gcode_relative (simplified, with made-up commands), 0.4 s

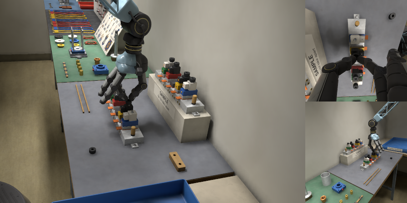R 588 -393 141, -3 2 -100, -90 44 3, 1, tips 0 -12 175, 30 101 174, 0 13 179, -30 100 174. Camera -73 -1199 681, 62 63 -47, 74 -66 9

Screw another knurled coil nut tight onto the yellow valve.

G91 G1 X1.3 Y0.6 Z-0.7 A0.0 B0.0 C0.0 S0.0
